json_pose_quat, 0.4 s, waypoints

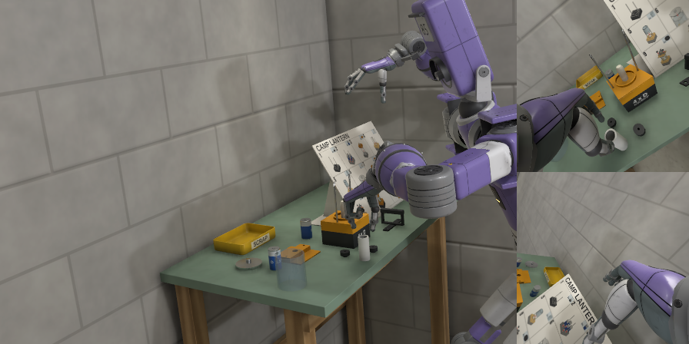R 321 -382 391, 34 0 -94, 94 0 34, 96, tips 15 -12 123, 21 106 124, 4 106 125, -13 107 122. L 409 36 97, 0 0 -100, -82 57 0, 24, tips 15 -20 125, 15 -74 126, 6 -43 74, -10 -41 66. Base. Camera 592 1596 643, 5 -97 -23, -99 -3 -11
{"right": {"position": [0.321, -0.382, 0.391], "rotation": [0.123, 0.696, 0.696, 0.124], "gripper": 0.096, "thumb": [0.015, -0.012, 0.123], "index": [0.021, 0.106, 0.124], "middle": [0.004, 0.106, 0.125], "ring": [-0.013, 0.107, 0.122]}, "left": {"position": [0.409, 0.036, 0.097], "rotation": [0.000, -0.462, 0.887, -0.002], "gripper": 0.024, "thumb": [0.015, -0.020, 0.125], "index": [0.015, -0.074, 0.126], "middle": [0.006, -0.043, 0.074], "ring": [-0.010, -0.041, 0.066]}, "base": [0.000, 0.000, 0.000]}

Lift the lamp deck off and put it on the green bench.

{"left": {"position": [0.385, -0.007, 0.166], "rotation": [-0.001, -0.461, 0.887, -0.002], "gripper": 0.020, "thumb": [0.015, -0.022, 0.125], "index": [0.015, -0.070, 0.125], "middle": [0.006, -0.043, 0.075], "ring": [-0.010, -0.040, 0.066]}}
